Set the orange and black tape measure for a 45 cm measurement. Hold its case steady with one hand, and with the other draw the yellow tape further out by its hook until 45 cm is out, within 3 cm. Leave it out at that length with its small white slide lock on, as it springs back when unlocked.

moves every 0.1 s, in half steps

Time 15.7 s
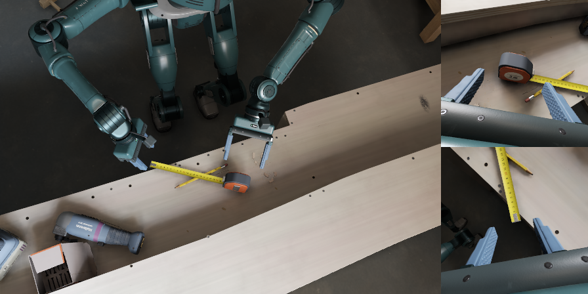C566 R486801369540591491478500402060e419759433 L553798366483565426403499522095e602732463

R503510500 L492510493
R507522501 L486524485e491530486
R511532499 L486536474500498500500e489550479
R510536498500498500500 L489538464
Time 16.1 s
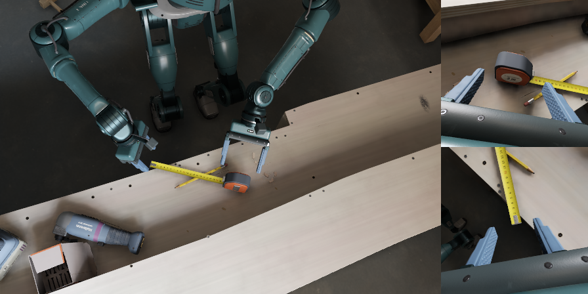C566 R488805369540591492478500402060e420760433 L550802362483565426402499522095e600738460

R508536497 L489534461
R507534498 L491530465
R507524498 L494522473
R504516501 L496516480
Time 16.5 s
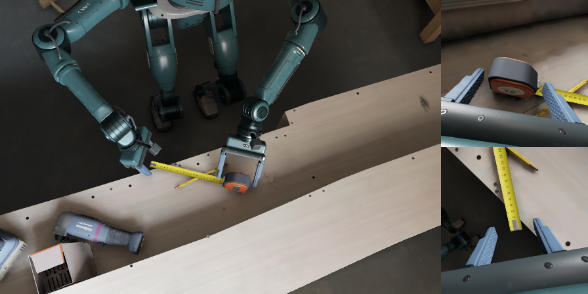C566 R490812368540591492479500402060e421762432 L549809355483565426402499521095e594747456

R503508500 L496508489
hold
R500500500
hold
R500500500500500500495 L500500500500500500495
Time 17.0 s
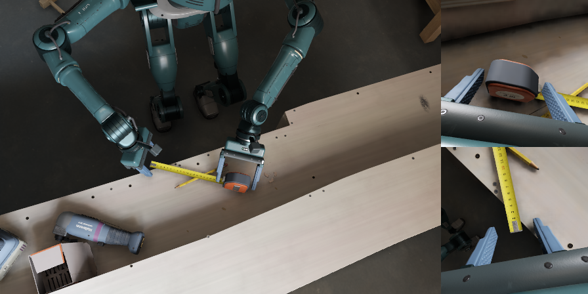C566 R490813368540591492479500402060e421762432 L548810354483565425402499521095e593749456

hold
L500500500500500500495
L500500500500500500495
hold
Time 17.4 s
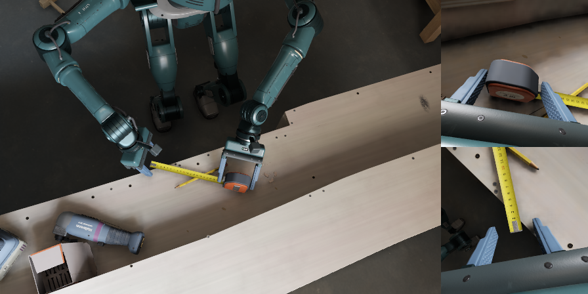C566 R490813368540591492479500402055e421762432 L548810354483565425402499521085e593749456

R500500500500500500495 L500500500500500500495
hold
R500500500500500500495 L500500500500500500495
hold
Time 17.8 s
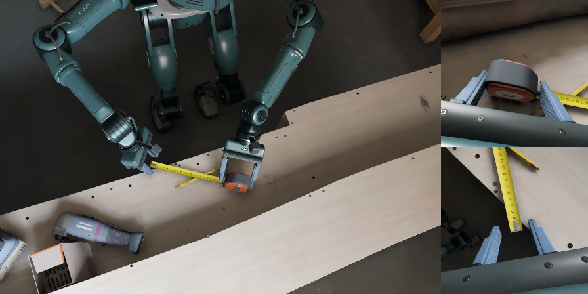C566 R490813368540591492479500402045e421762432 L548810354483565425402499521078e593749456

R500500500500500500495 L500500500500500500495
hold
R500500500500500500495
hold
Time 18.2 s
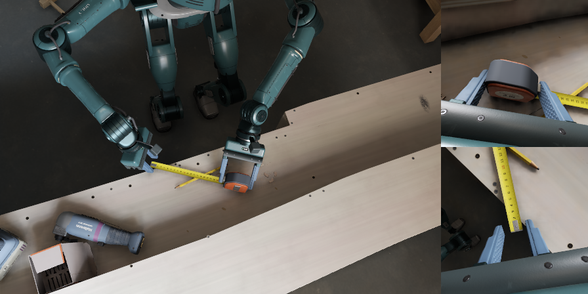C566 R490813368540591492479500402035e421762432 L548810354483565425402499521077e593749456

R500500500500500500495
hold
R500500500500500500495
hold
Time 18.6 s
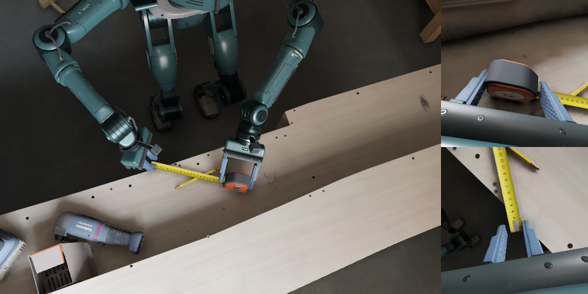C566 R490813368540591492479500402025e421762432 L548810354483565425402499521077e593749456

R500500500500500500495
hold
R500500500500500500495
hold
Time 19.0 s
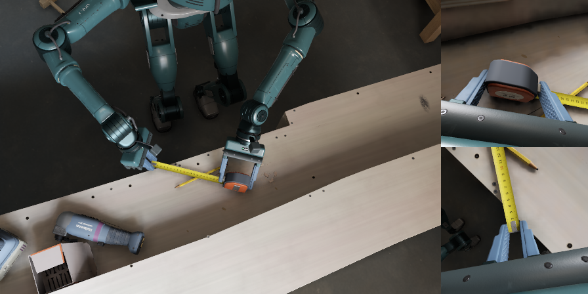C566 R490813368540591491479500402019e421762432 L548810354483565426402499522077e593749456

hold
hold
R502500501500500500495
hold
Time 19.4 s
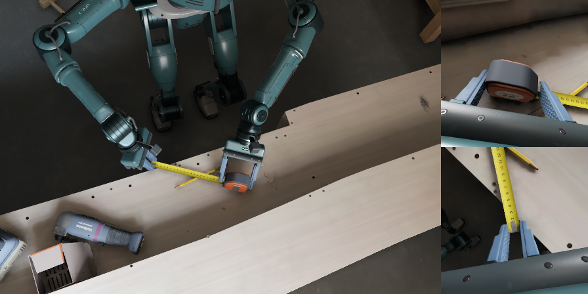C566 R490813368540591491479500402018e421762432 L548810354483565426402499522077e593749456

hold
hold
L501498498500498506500
L501496498501498511500
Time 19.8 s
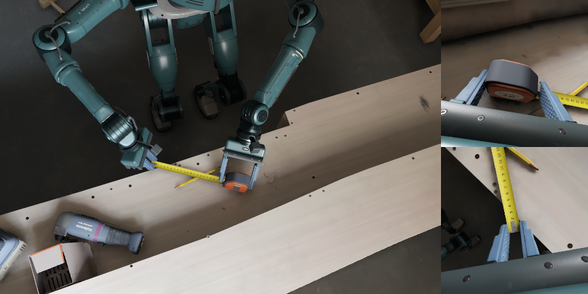C566 R490813368540591491479500402018e421762432 L548810354482564426402498522077e594749456

L500494500504498517500
L498494499504498520500
L498494499504498517500
L498496499502498513500
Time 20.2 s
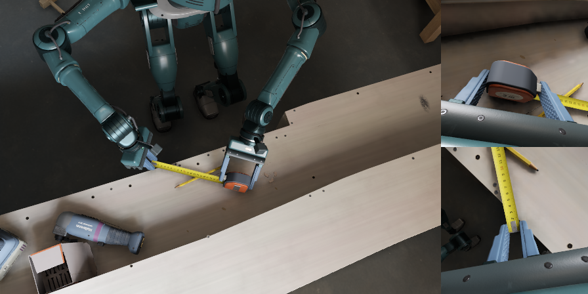C566 R490813368540591491479500402018e421762432 L548809354477564427403490522079e596750456

L501498498501498508505
hold
hold
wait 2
R482502505
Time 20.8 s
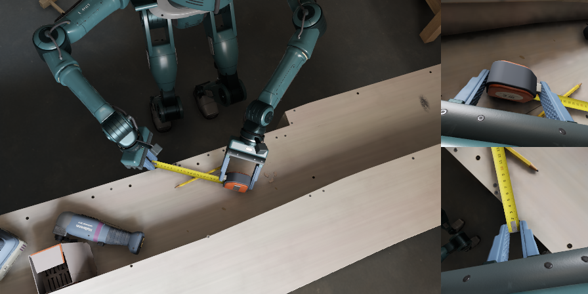C566 R490813368540591491479500402018e421762432 L548809354476564427403488522079e597751456

R462500510
R443500514
R429500517
R413500520
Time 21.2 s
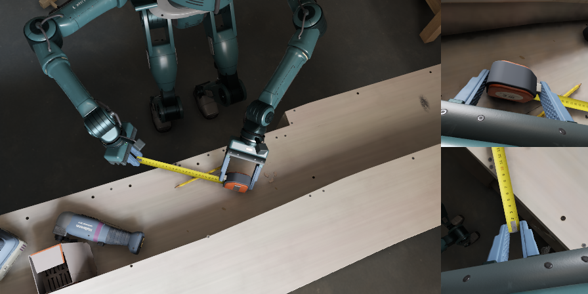C566 R477812371540591491479500402018e414762437 L548809354475564427403488522079e597751456

R404500522 L500498500
R401500525 L500498500
R401500525
R402500523
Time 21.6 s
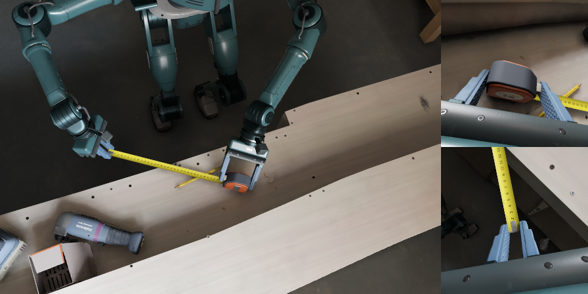C566 R456812376540591491479500402018e405761449 L548809354475564427403487522079e597751456

R404500522
R409500521
R419500519
R437500514
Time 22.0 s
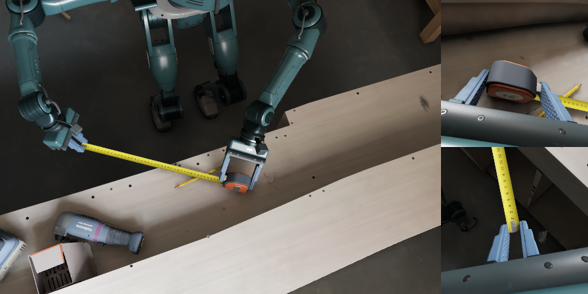C566 R437811380540591491479500402018e400760458 L548809353476564427403487521079e597751456

R457502510
R479504506 L500500500500500500500
R493506502 L500504500499500492500
R497506500 L502506501496498483500
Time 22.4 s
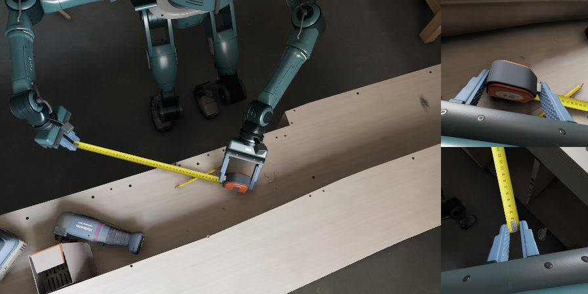C566 R433812381540591491479500402018e399760460 L548809353478564427403492522078e596750456

R500506500 L502506501494498479500
R500504500 L500506500496500483505
L501504498498500487500
R501500498
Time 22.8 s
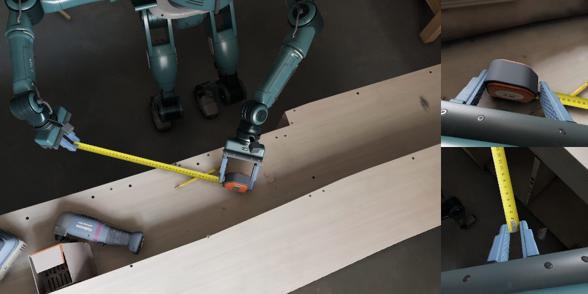C566 R433813381539592491479500402018e399760460 L548810354483564425402499522077e593748456

L503502500498498490500
hold
hold
hold
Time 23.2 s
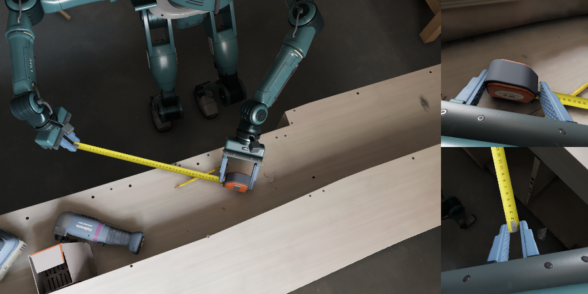C566 R433814381539592491479500402018e399760460 L548810354483564425402500521077e593748456

hold
hold
hold
R502498501501500498527 L501502498499500492519
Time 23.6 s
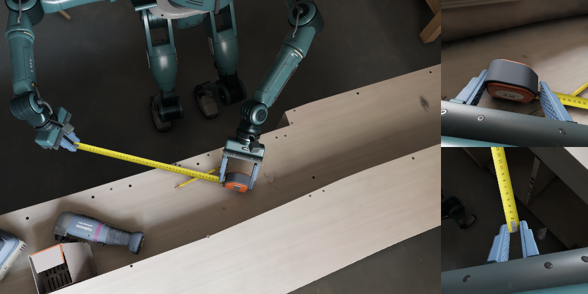C566 R433813381539592491479500402018e399760460 L548810354483564425402500522078e593748456

hold
hold
hold
hold
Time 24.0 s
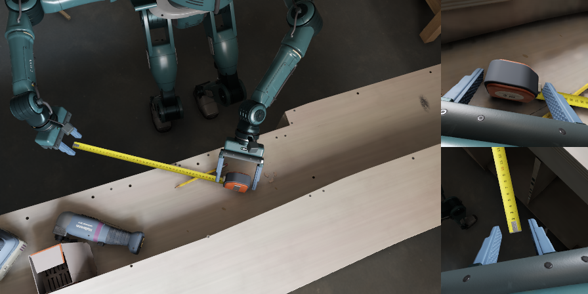C566 R433813381540591492479501402045e399760459 L548810354485564425402503522096e592748456

hold
hold
hold
R508482497497500497523 L502492510
R524464494497500495500 L506480524
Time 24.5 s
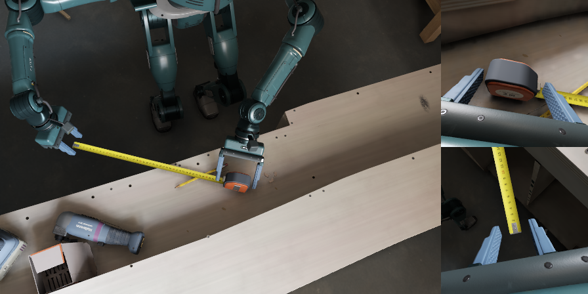C566 R434811380541591491479500402050e399760460 L549809355486564425402504521096e593747456

R547452488498500490500 L510466538e535460515
R571448483498500487500 L510456546e540450522
R591450479496500483500 L512444550e540442527
R603456476495500482500 L512438553e539442532
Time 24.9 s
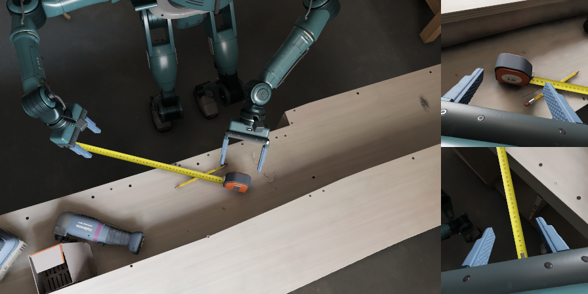C566 R451800377550586489479500402068e401760456 L551798365486564424402504522096e601736461

R612462473496500483500 L510432552e536444535
R613466471497500482500 L512430547
R614474473496500480500e528494456 L510426543e520470520
R614480473495500482500 L508426539e521452537
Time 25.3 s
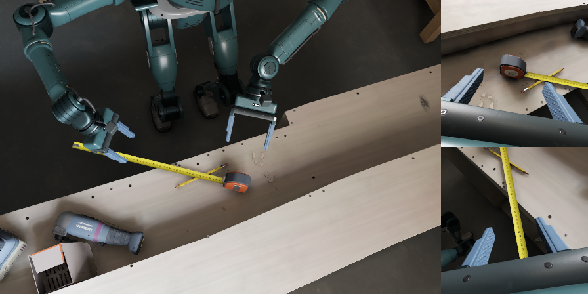C566 R476793371562578487479500402068e407759446 L553782375486564425402504521096e609725469

R613480471495500482500 L508434534
R614486473495500482500 L506446524
R616492471495500482500 L501472511
R616494471495500482500 L502490501
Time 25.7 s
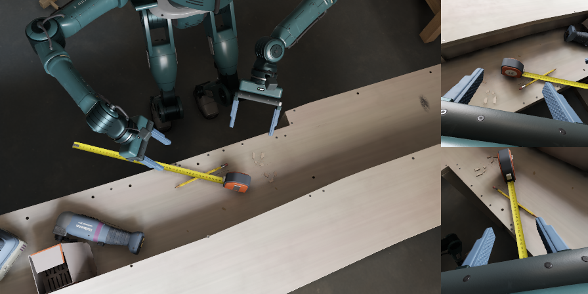C566 R502790365572568485479500402068e417759435 L554773380486564425402504522096e611717475

R614496473496502480500
R614502473496502483500
R614508473496500483500
R609514473496500486500
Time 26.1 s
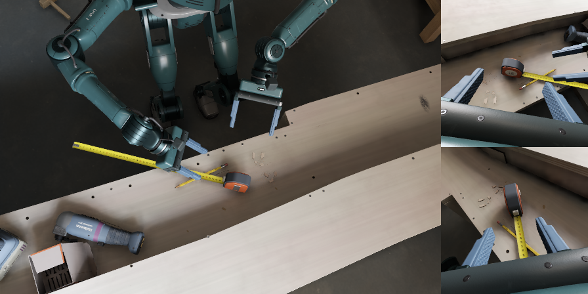C566 R527791360580558483479501402068e430763425 L554773380486564425402504522096e611717475

R592522477497500492500
R571526483
R539518489
R511508496
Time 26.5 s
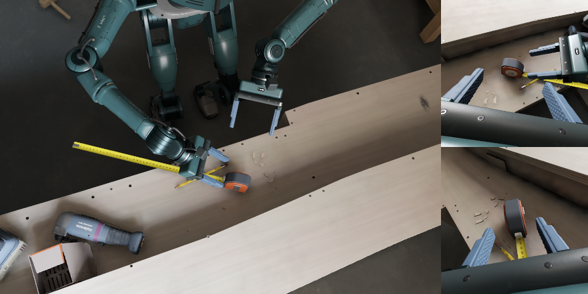C566 R540795357581556483479500402068e442766419 L554773380486564425402504522096e611718475

hold
hold
R514514496 L500500500
R532528494500502500500
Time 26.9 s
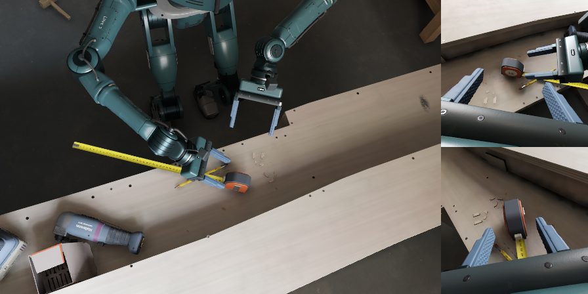C566 R543797357581556483479500402068e444767419 L554773380486564425402504522096e611718475

R545538491
R549542490
R546540490
R539530492
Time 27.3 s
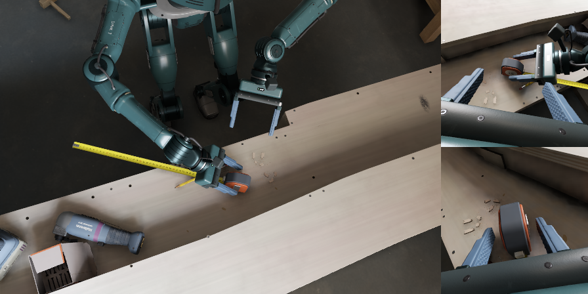C566 R553806354581556482478500402068e453771417 L554773380486564425402504522096e611718475

R522516496
R507504498
hold
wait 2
R498500499500500500495
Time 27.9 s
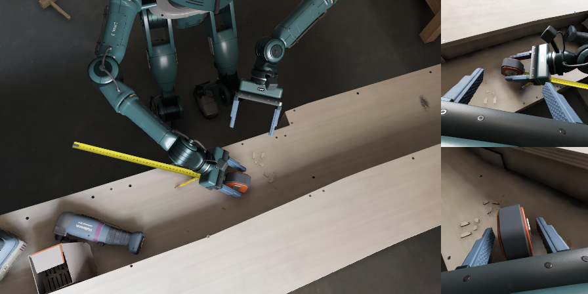C566 R554807354581556482478500402068e456772416 L554773380486564425402504522096e611718475

hold
R500500500500500500495
hold
R500500500500500500495
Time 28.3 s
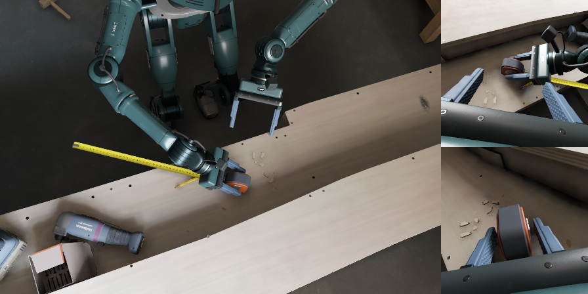C566 R554807354581556482478500402059e456772416 L554773380486564425402504522096e611718475

hold
R500498500500500500495
hold
R500500500500500500495
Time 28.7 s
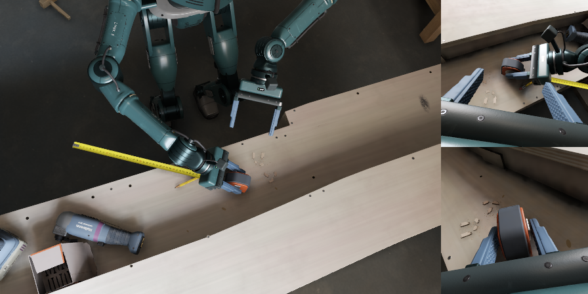C566 R554807354581556482478500402049e456772416 L554773380486564425402504522096e611718475

hold
R500500500500500500495
hold
R502500501500500500495
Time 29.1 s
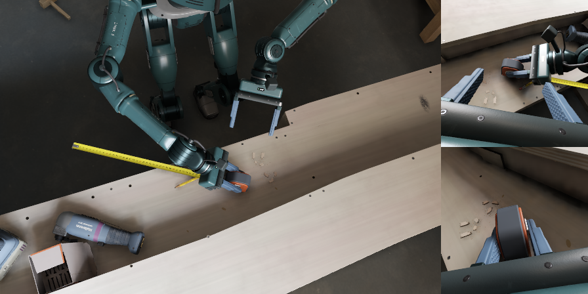C566 R554807354581556482478500402040e456772416 L554773380486564425402504522096e611718475

hold
hold
R500500500
hold
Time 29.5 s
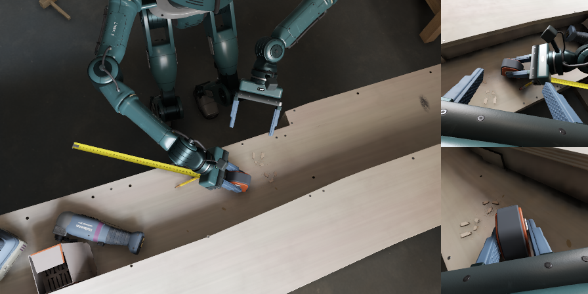C566 R554807354581556482478500402040e456772416 L554773380486564425402504522096e611718475

hold
R491486495500502500500
R482474487500506500500
R461468471500512500500
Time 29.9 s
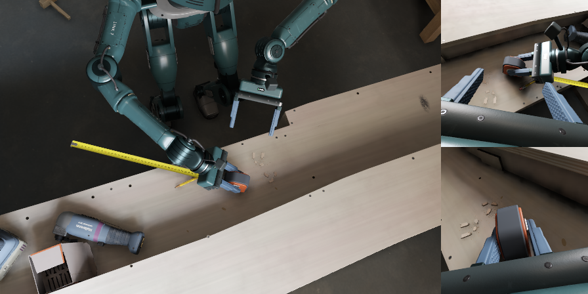C566 R553804353581556480476500403040e455770416 L554773380486564425402504522096e611718475

R442474460500516500500
R427480447500518500500
R420488440500522500500
R417494440500524500500e473486506
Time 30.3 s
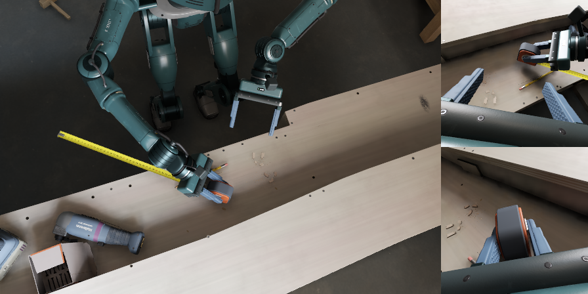C566 R538800342577556470463501407040e449768417 L554773380486564425402504522096e611718475

R415498439497524500500
R417500440499522502500
R418506441500522500500
R423514445500522500500
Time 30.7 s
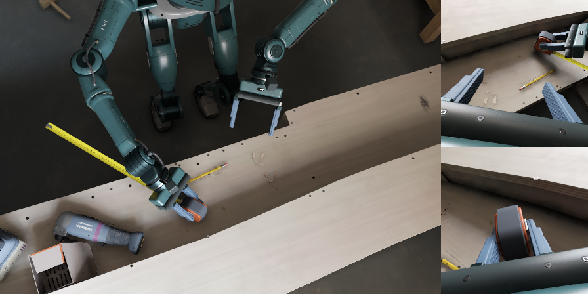C566 R520800328571556456447500415040e445767418 L554773380486564425402504522096e611718475

R435522453500518500500
R457524467500512500500
R475528483500508500500
R490518494
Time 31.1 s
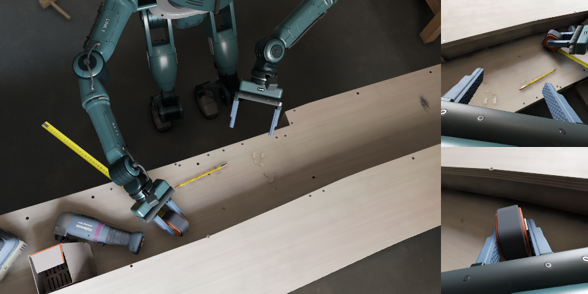C566 R509806321566556450439500421040e446770418 L554773380486564425402504522096e611718475

hold
hold
hold
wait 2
R500500500500500500522
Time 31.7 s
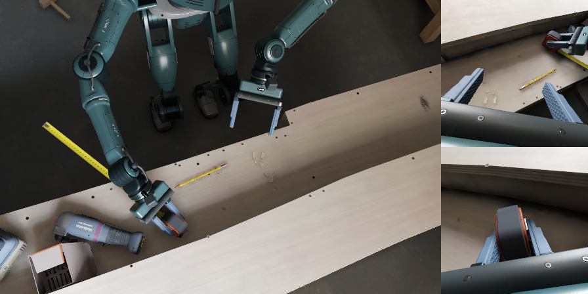C566 R509807320566556449439500421040e447770418 L554773380486564425402504522096e611718475

hold
hold
hold
hold
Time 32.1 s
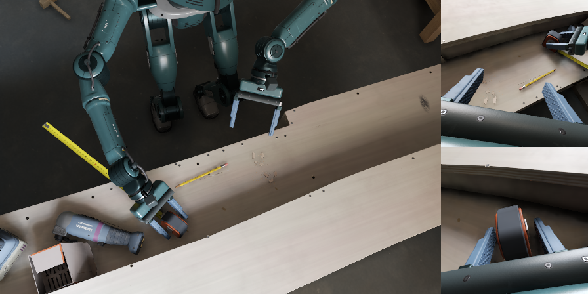C566 R509807320566556449439500421062e447770418 L554773380486564425402504522096e611718475

hold
hold
R500500500
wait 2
R491490508
R480480517
R468466525
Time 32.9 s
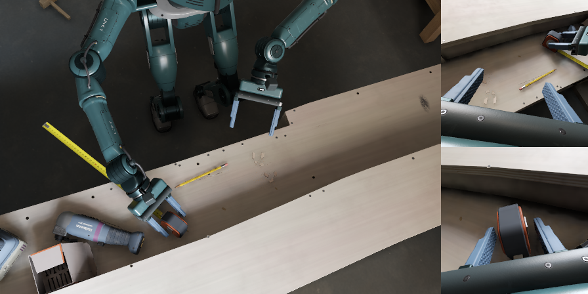C566 R507805322565556449439500421062e443769419 L554773380486564425402504522096e611718475

R462454531
R460440534
R460432534
R462422528
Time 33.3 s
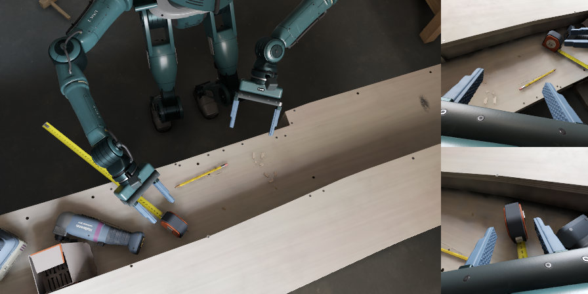C566 R498792329565556449439500421062e430763425 L554773380486564425402504522096e611718475

R469420523
R480428517
R488442511
R493466505
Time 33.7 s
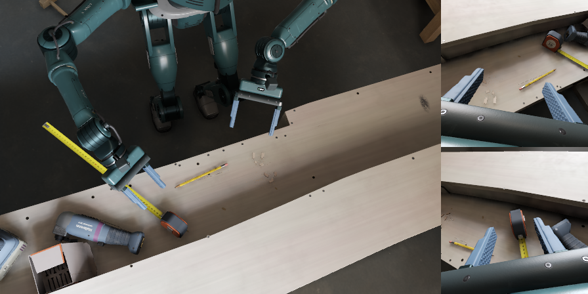C566 R493777333566556449439500421062e426758428 L554773380486564425402504522096e611718475

hold
R500500500
hold
hold
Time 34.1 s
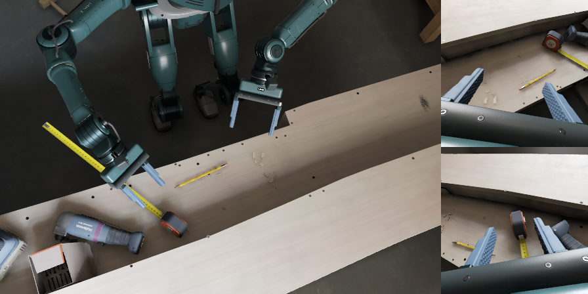C566 R493775333566556449439500421062e425757428 L554773380486564425402504522096e611718475

hold
hold
hold
hold
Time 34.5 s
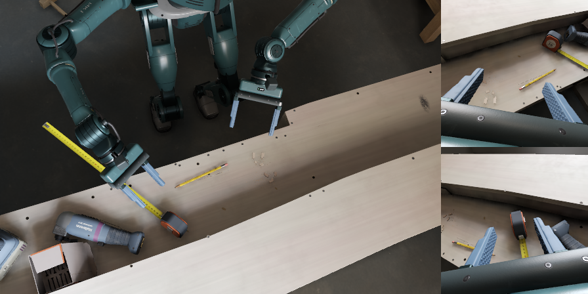C566 R493775333566556449439500421062e425757428 L554773380486564425402504522096e611718475

done
